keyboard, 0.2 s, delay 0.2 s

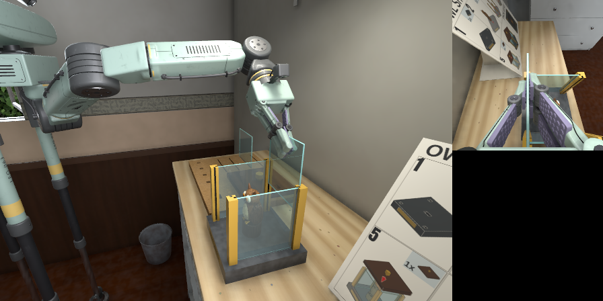R 117 149 417, 20 68 -71, -96 0 -27, 2. Base. Camera 378, 0 35 94, 100 1 0

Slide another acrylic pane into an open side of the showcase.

> f25 x2
